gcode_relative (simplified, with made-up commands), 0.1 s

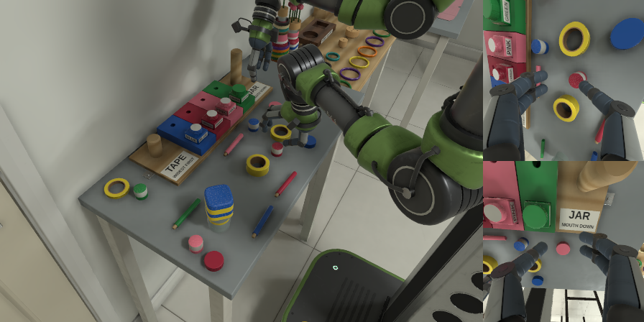R 563 -150 111, 1 0 -100, 18 -98 0, 47, tips 0 -33 145, 12 31 146, -12 32 146. L 407 9 69, 48 -15 -86, -88 -5 -48, 47, tips 0 32 146, 12 -32 147, -12 -31 147. Base. Camera 135 650 689, 35 -59 -72, -84 -53 3

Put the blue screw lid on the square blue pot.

T1 G91 G1 X0.0 Y0.0 Z0.0 A0.0 B0.0 C0.0 S47.5
T2 G91 G1 X-10.0 Y-13.8 Z-3.8 A-0.6 B5.6 C7.7 S46.9
